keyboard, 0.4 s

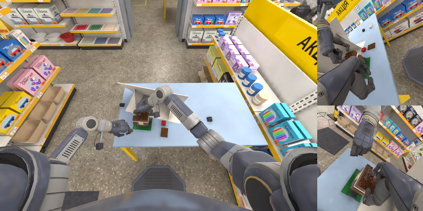R -88 627 348, 0 100 0, -100 0 7, 24, tips 17 20 106, 17 74 107, 7 44 68, -10 41 60, -22 40 55. L -198 668 239, 0 100 1, -94 1 -34, 0, tips 17 -36 106, 19 -58 108, 6 -43 74, -10 -40 66, -21 -39 59. Base. Head 0 56. Camera 1512, 0 83 56, 100 0 0

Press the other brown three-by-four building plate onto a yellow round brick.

R> r3 middle 0 -1 5 ring 0 1 1 little 0 0 1
